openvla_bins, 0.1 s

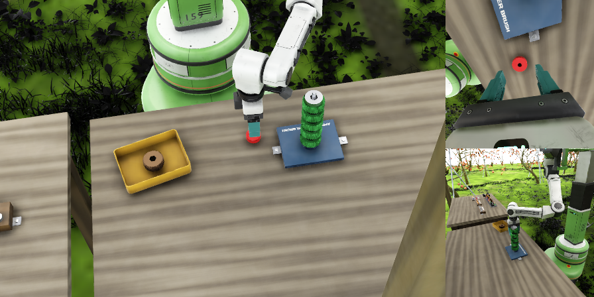R 82 -72 1781, 8 55 83, 5 83 -56, 64. Base. Camera 1522, -6 -56 -83

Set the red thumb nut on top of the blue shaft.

128 130 131 129 127 128 174 128 128 128
